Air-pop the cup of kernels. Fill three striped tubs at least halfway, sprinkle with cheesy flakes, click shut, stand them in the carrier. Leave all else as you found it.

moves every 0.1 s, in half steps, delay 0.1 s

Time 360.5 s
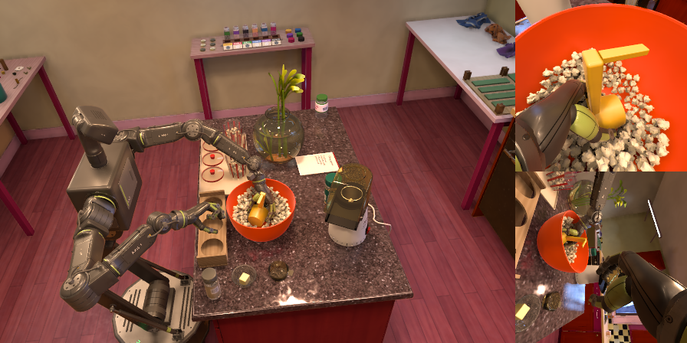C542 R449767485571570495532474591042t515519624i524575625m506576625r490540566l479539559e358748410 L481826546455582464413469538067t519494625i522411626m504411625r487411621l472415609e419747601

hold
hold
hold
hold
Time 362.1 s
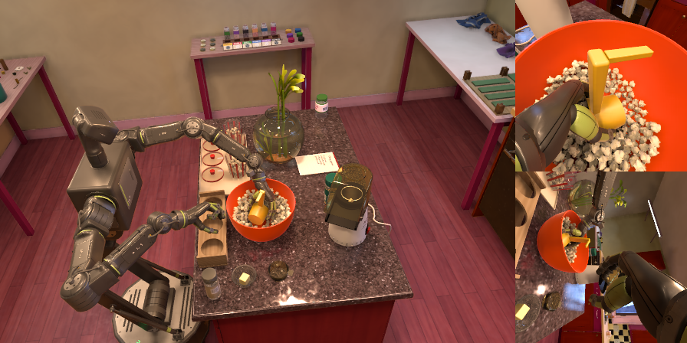C542 R449767485571570495532475591042t515519624i524575625m506576625r490540566l479539559e358748410 L482820544456581460413473541067t517494625i521412626m504411625r487410621l472415609e419746604

L507402469476506486500
L507410473474506484500
L504428481475502483500
L500454490473498479500
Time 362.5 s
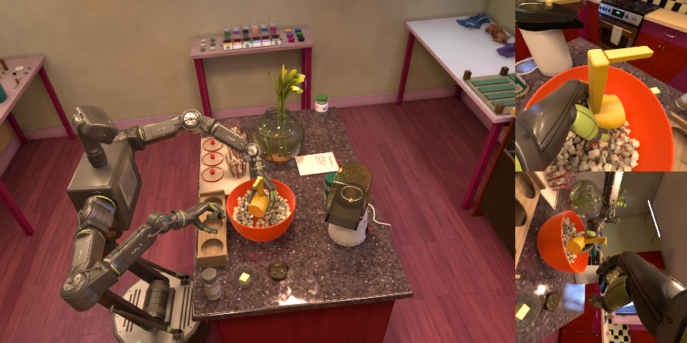C542 R449767485571570495532474591042t515519624i524575625m506576625r490540566l479539559e357748410 L484799537463577448413490548067t517494625i521412626m504411625r487410621l472415609e417741609

L494476498472494478500
L490488503474490477500
L490490503478486475500
L489490502481480475500
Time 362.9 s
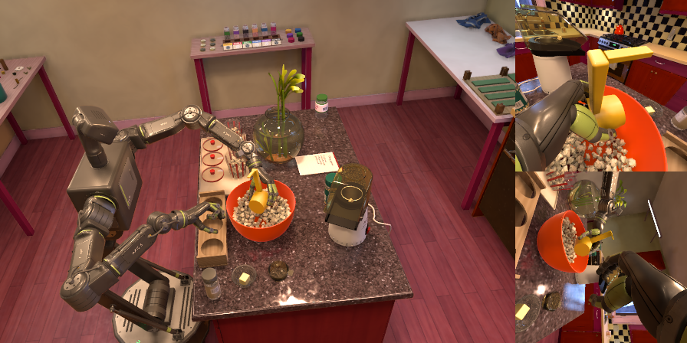C542 R449767485571570495532474591042t515519624i524575625m506576625r490540566l479539559e358748410 L485793534477570433412514544067t517494625i521412626m504411625r487410621l472415609e415744621

L488490499486476475500
L488488499492474477500
L488486499499474480500
L488484496505474482500
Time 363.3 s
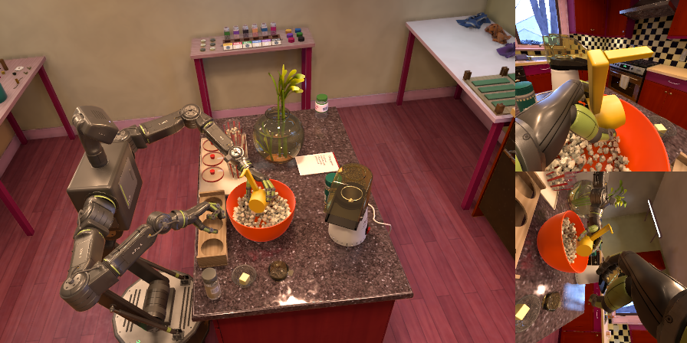C542 R449767485571570495532474591042t515519624i524575625m506576625r490540566l479539559e357748410 L484791534502565424410535527067t517494625i521412626m504411625r487410621l472415609e412750631

L490484493512474486500
L490482490519474491500e503434468
L491482491522476496500e501424457
L491484491527480504500e496416443
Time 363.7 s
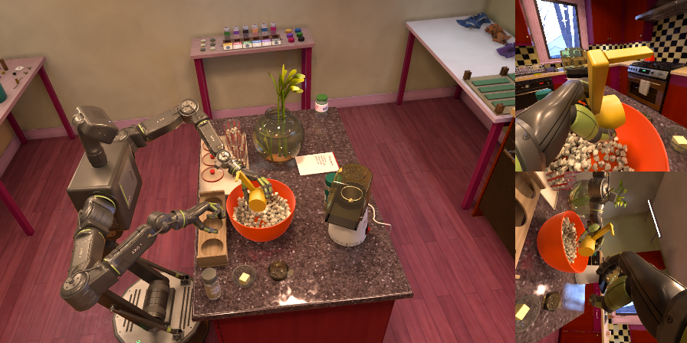C542 R449767485571570495532475591042t515519624i524575625m506576625r490540566l479539559e357748410 L483788533524570432410543512067t517494625i521412626m504411625r487410621l472415609e411741629

L493484493529484511500e491410433
L493486495529490515500e482408424
L495486497525494520500e474412416
L497488498518496520500e475430421
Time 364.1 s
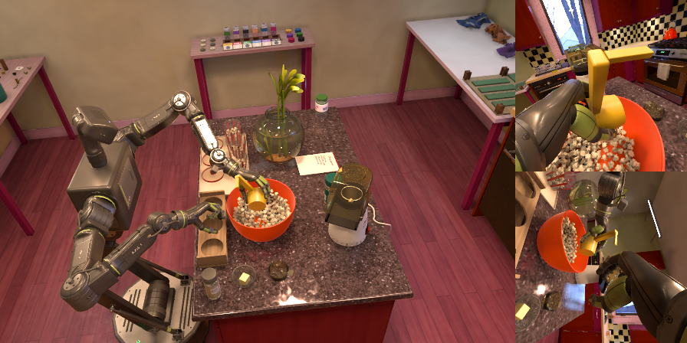C542 R449767485571570495532474591042t515519624i524575625m506576625r490540566l479539559e358748410 L482786532526583451407535510067t517494625i521412626m504411625r487410621l472415609e409722616

L497490498510498517500e477448432
L496494499507498517500e479460436
L497494500506498516500
L502488501501498516500
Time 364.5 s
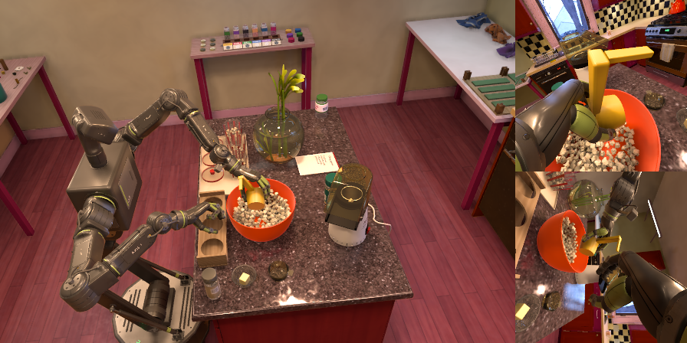C542 R449767485571570495532474591042t515519624i524575625m506576625r490540566l479539559e358748411 L481785531515591461403520510067t517494625i521412626m504411625r487410621l472415609e404710601

L501490498497500518500e518524523
L499496502493502524500
L500498507489502529500e544576570
L500498510485502531500e539584559
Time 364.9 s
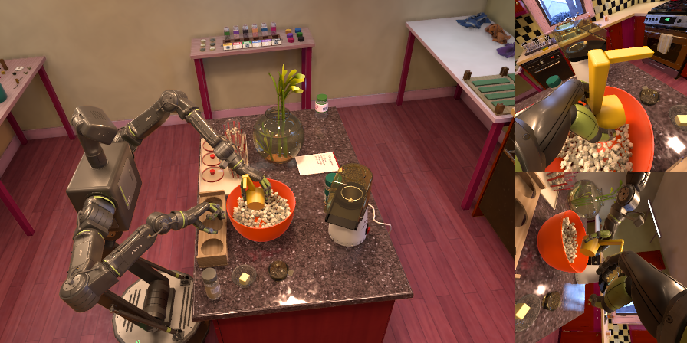C542 R449767485571570495532474591042t515519624i524575625m506576625r490540566l479539559e358748411 L481783530502592460401507510067t517494625i521412626m504411625r487410621l472415609e406713603

L500496507484502533500e532576537
L499496504484500530500
L499496502488500521500
L496498502492502514500
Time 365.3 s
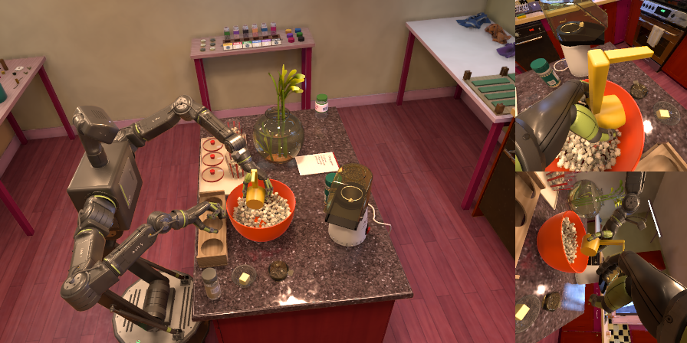C542 R449767485571570495532475591042t515519624i524575625m506576625r490540566l479539559e358748410 L481783531480584450402484512067t517494625i521412626m504411625r487410621l472415609e412728612

hold
L498498503498500503500
hold
hold
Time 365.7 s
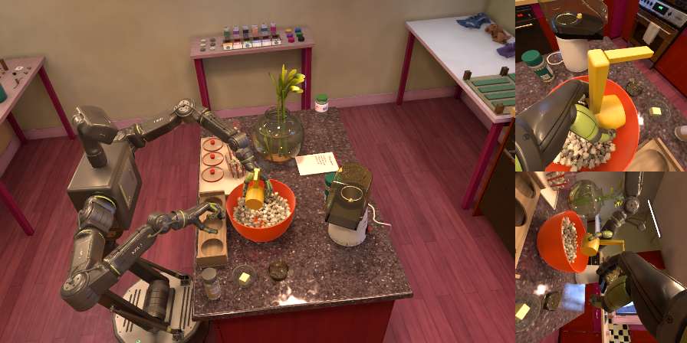C542 R449767485571570495532474591042t515519624i524575625m506576625r490540566l479539559e358748410 L481783531474581447403478513067t517494625i521412626m504411625r487410621l472415609e414731613

hold
L498496503
L498498506
L500500507
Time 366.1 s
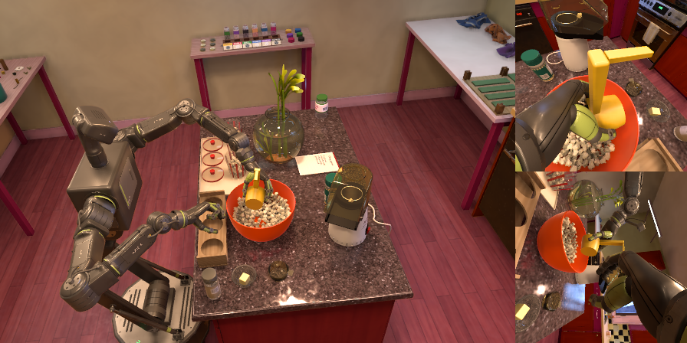C542 R449767485571570495532474591042t515519624i524575625m506576625r490540566l479539559e358748410 L481783531474581447403477513067t517494625i521412626m504411625r487410621l472415609e414731613

L498502506
hold
hold
L496496502501500498500
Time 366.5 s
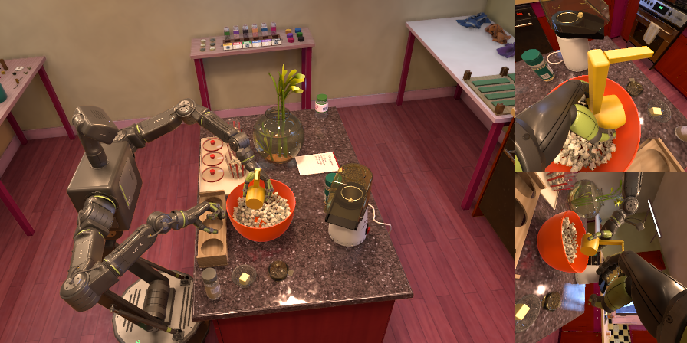C542 R449767485571570495532474591042t515519624i524575625m506576625r490540566l479539559e358748410 L481783531474581447403477513067t517494625i521412626m504411625r487410621l472415609e414732613

L496498502
R498506503e502508501 L497506500e501510496
R498520503e502522501 L497520500e501526496
R496532502e502534501 L498530503e501536498
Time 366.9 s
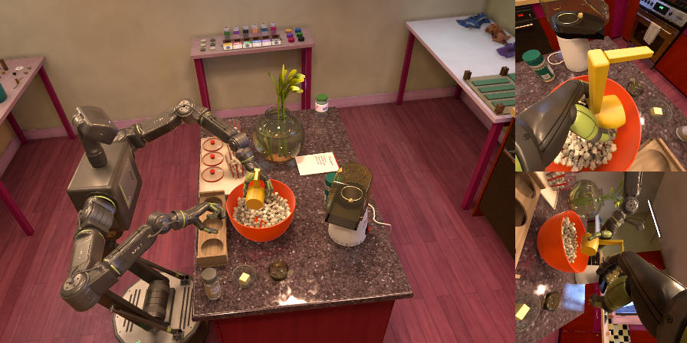C542 R449768485571570495532474591042t515519624i524575625m506576625r490540566l479539559e358749410 L481784531475581447403478513067t517494625i521412626m504411625r487410621l472415609e414732613

R496530502e502534501 L498530503e501536498
R498520503e502522501 L498520503e501526498
hold
hold
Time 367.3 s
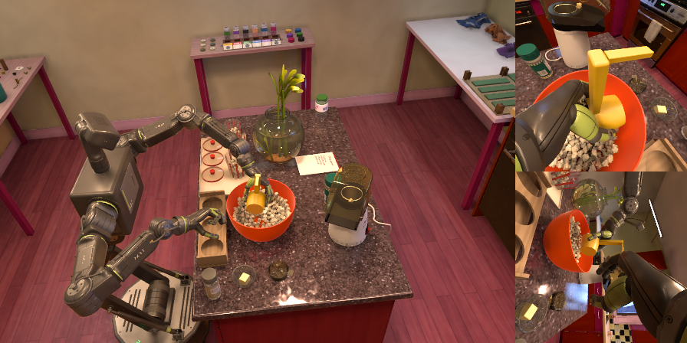C542 R449774485571570495532474591042t515519624i524575625m506576625r490540566l479539559e358755410 L481791531474581447403478513067t517494625i521412626m504411625r487410621l472415609e414739613

hold
hold
L489494526494496498500
L481490555490492498500
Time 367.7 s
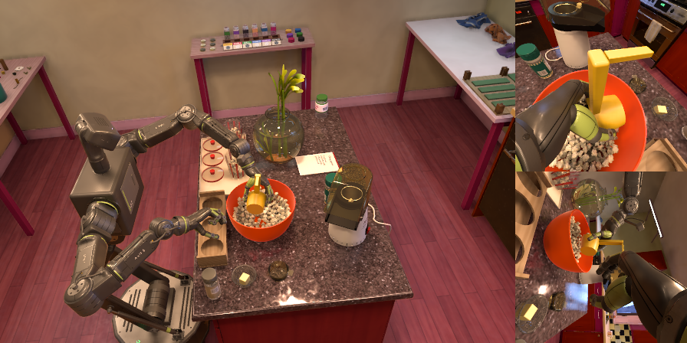C542 R449774485571570495532474591042t515519624i524575625m506576625r490540566l479539559e358755411 L481791531475581447403478513067t517494625i521412626m504411625r487410621l472415609e414739613

L475486585486486495500
L468486602483484493500e449486604
L465484610480484493500e438492606
R497498500 L465486610480484493500e433504602
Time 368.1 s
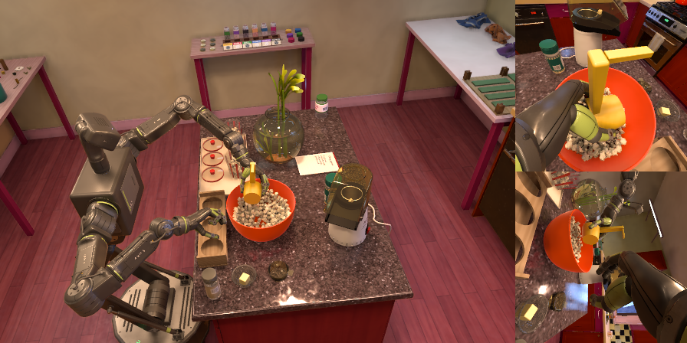C542 R449774485571570495532474591042t515519624i524575625m506576625r490540566l479539559e358755411 L477788547483576437402483506067t517494625i521412626m504411625r487410621l472415609e406736632

L464486607480484493500e430516597
L464484607480484493500e424522591
L466488608482484495500
L466488608481484492500
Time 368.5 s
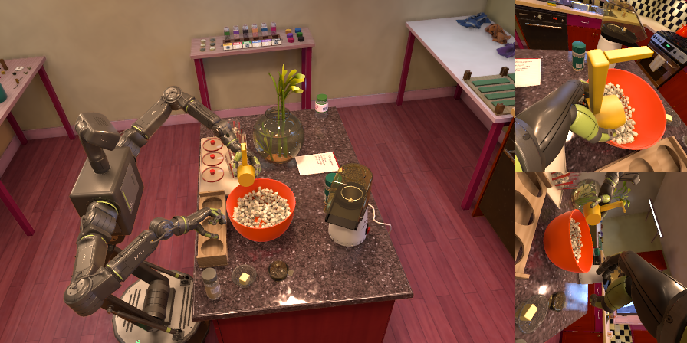C542 R449774485571570495532474591042t515519624i524575625m506576625r490540566l479539559e358755410 L470785570495566425401488495067t517494625i521412626m504411625r487410621l472415609e390738653

L466486608480484493500
L464486607482484495500
L464488607482484495500
L466486601480484493500
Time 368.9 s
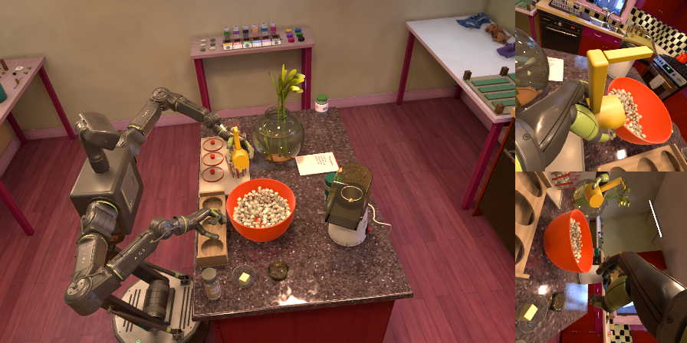C542 R449774486571570495532475591042t515519624i524575625m506576625r490540566l479539559e358755410 L464782593509554416402491484067t517494625i521412626m504411625r487410621l472415609e370749669

L476486576487492494500
L489488541495502497500
L507488490507514500500e522486493
L521488449516526501500e561462479
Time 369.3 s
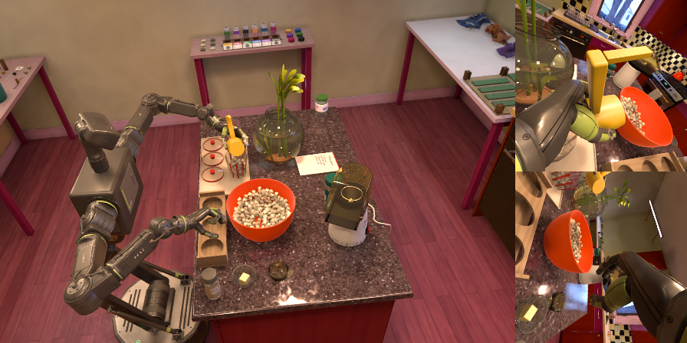C542 R448774486571570495532475591042t515519624i524575625m506576625r490540566l479539559e358755411 L459779610516545412402494479067t517494625i521412626m504411625r487410621l472415609e357758675

L528486429520530502500
L529488427520532502500
L526488428519532504500
L526490428519528504500
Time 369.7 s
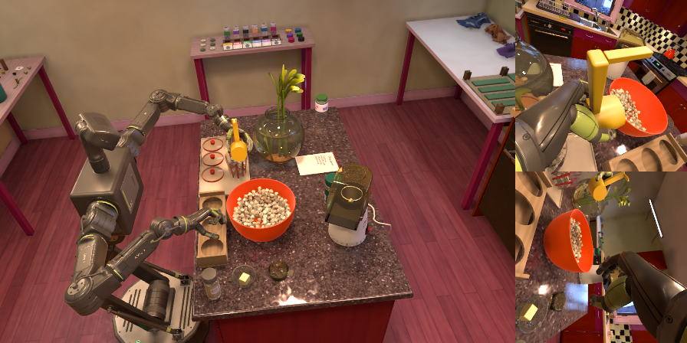C542 R449774485571570495532475591042t515519624i524575625m506576625r490540566l479539559e358755411 L464778597497557418400494500067t517494625i521412626m504411625r487410621l472415609e372751669

L527492419518520503500
L529498406515512503500e571462437
L530504399514506505500e570458427
L532504395512502504500e565462421
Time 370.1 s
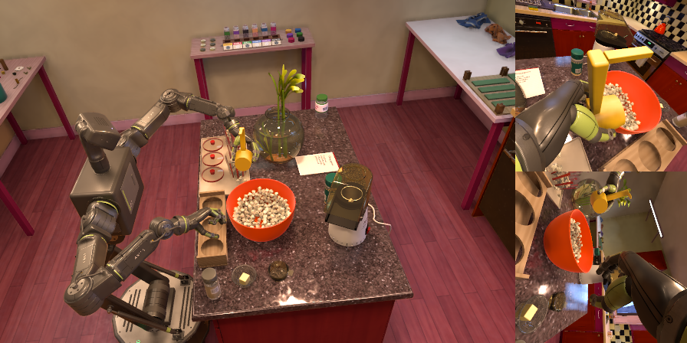C542 R449774486571570494532475591042t515519624i524575625m506576625r490540566l479539559e358755411 L470777580482567428402489515067t517494625i521412626m504411625r487410621l472415609e388744657

L532504395512500504500e562468414
L532506395512498504500e558472406
L532506395512500504500e557480398
L530506394512500504500e551486392
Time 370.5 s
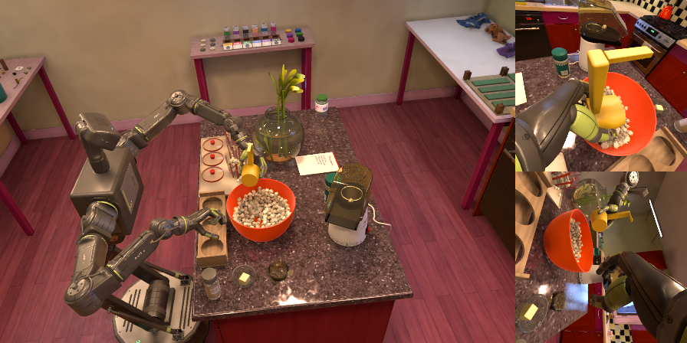C542 R449774485571570495532475591042t515519624i524575625m506576625r490540566l479539559e358755410 L477779557479573435402484515067t517494625i521412626m504411625r487410621l472415609e402736638

L530506394510500502500e545494387
L531508397510500502500e541508382
L528516405511500505500e538532387
L521526417508500506500
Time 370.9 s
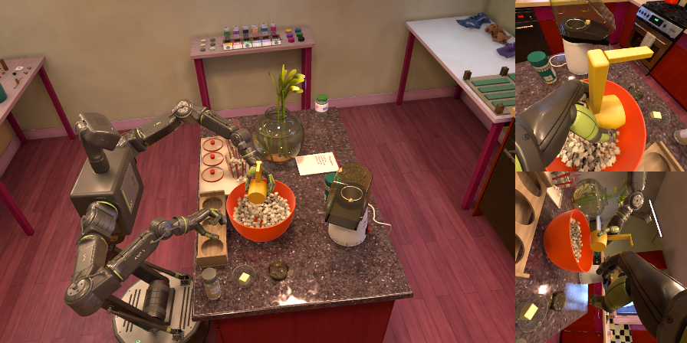C542 R449774485571570495532475591042t515519624i524575625m506576625r490540566l479539559e358755410 L485782534476578442403480514067t517494625i521412626m504411625r487410621l472415609e412735614

L508558447500502510500
L496578475494504515500
L492554494
L494516501498500503500
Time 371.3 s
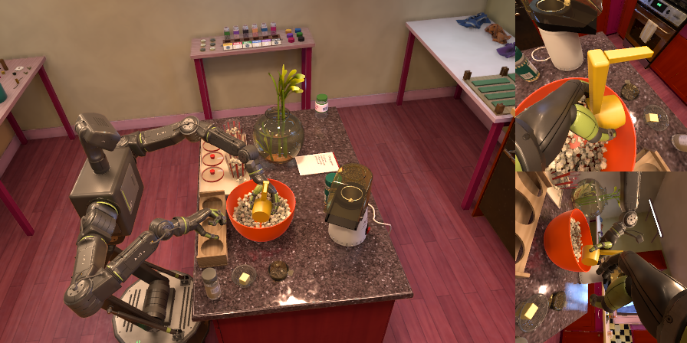C542 R449774485571570495532474591042t515519624i524575625m506576625r490540566l479539559e358755411 L487793520468576444405472516067t517494625i521412626m504411625r487410621l472415609e418747599

hold
hold
hold
L498498503
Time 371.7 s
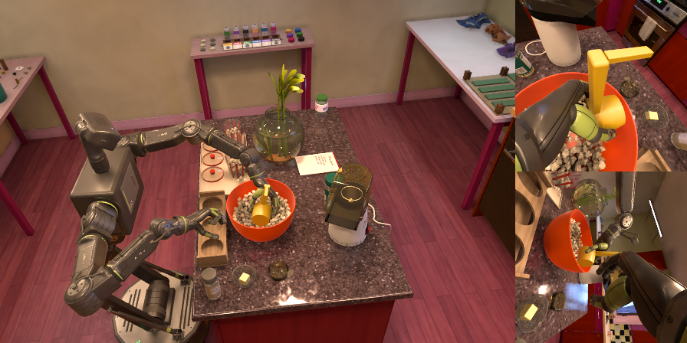C542 R449774485571570495532475591042t515519624i524575625m506576625r490540566l479539559e358755410 L486796520467575443406470516067t517494625i521412626m504411625r487410621l472415609e418748599

L499496504
L497494505
hold
L496496502
